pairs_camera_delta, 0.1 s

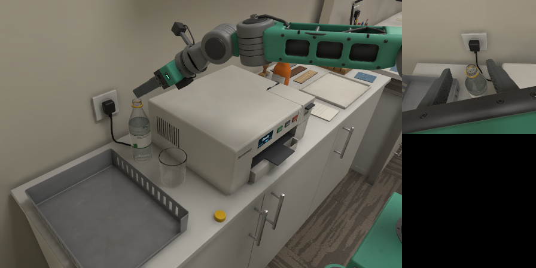R -145 -127 825, -73 26 63, 46 -51 73, 62. Camera 652, 4 -81 -59

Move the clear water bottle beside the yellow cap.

position x=+1 y=+0 z=-1 rotation rx=+0.1 ry=-0.1 rz=+0.2
